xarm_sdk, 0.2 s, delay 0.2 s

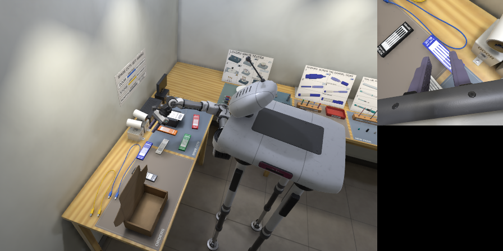R 729 -10 175, 31 63 -71, 90 -44 0, 31. Base. Camera 85 871 1276, 29 -66 -70, -89 -45 6
arm.set_servo_cartesian([729.3, -9.7, 174.8, 179.7, -44.5, 64.0])
arm.set_gripper_position(238)
base.move(0.0, 0.0, 0.0)

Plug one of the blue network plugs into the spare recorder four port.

arm.set_servo_cartesian([729.5, -9.7, 174.6, 179.7, -44.5, 64.0])
base.move(17.6, 41.8, 0.0)
